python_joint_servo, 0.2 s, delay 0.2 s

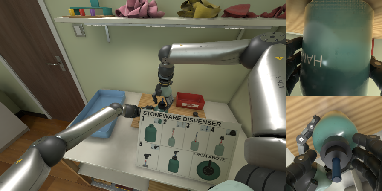R joints 124 43 -125 97 -76 22 -76, 553 -303 177, 0 -1 -100, -81 -58 0, 55, tips 0 -37 145, 23 35 146, 0 36 147, -23 35 146. L joints 67 1 -83 65 -32 14 -35, 550 -304 88, -3 -90 -43, 100 -3 -1, 87, tips 0 55 145, 23 -50 146, 0 -50 147, -23 -49 146. Torso joints 664. Base. Head -20 38. Camera 137 -32 623, 74 -27 -62, -34 -94 0
right.servo_j([2.159, 0.744, -2.187, 1.696, -1.329, 0.386, -1.323])
right.gripper.move(0.055)
right.move_thumb(0.000, -0.037, 0.145)
right.move_index(0.023, 0.035, 0.146)
right.move_middle(0.000, 0.036, 0.147)
right.move_ring(-0.023, 0.035, 0.146)
left.servo_j([1.165, 0.012, -1.447, 1.133, -0.562, 0.243, -0.614])
left.gripper.move(0.087)
left.move_thumb(0.000, 0.055, 0.145)
left.move_index(0.023, -0.050, 0.146)
left.move_middle(0.000, -0.050, 0.147)
left.move_ring(-0.023, -0.049, 0.146)
torso.move(0.664)
base.move(0.000, 0.000, 0.000)
head.move(-0.350, 0.659)

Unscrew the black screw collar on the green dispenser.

right.servo_j([2.147, 0.747, -2.174, 1.690, -1.340, 0.377, -0.518])
right.gripper.move(0.053)
right.move_middle(0.000, 0.035, 0.147)
right.move_ring(-0.023, 0.036, 0.146)
left.servo_j([1.163, 0.011, -1.449, 1.129, -0.560, 0.245, -0.616])
left.gripper.move(0.072)
left.move_thumb(0.000, 0.029, 0.144)
left.move_index(0.023, -0.034, 0.146)
left.move_middle(0.000, -0.035, 0.146)
left.move_ring(-0.023, -0.035, 0.146)
torso.move(0.665)
head.move(-0.347, 0.661)
